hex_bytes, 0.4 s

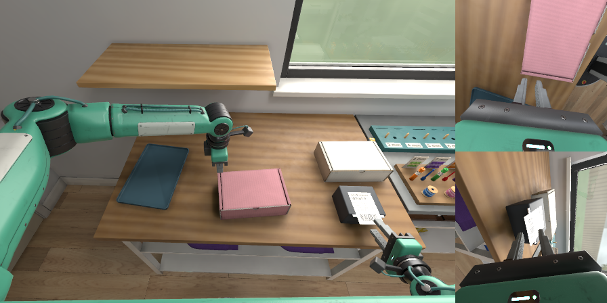R 449 642 253, 3 42 90, 1 -91 42, 30. L -28 587 446, 0 100 0, 8 0 -100, 18. Base. Head -1 49. Camera 735, 0 75 66, 100 0 0

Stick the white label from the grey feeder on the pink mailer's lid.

7EB8038FA7FE81F7F7B96800800800800800800D61800800800800800
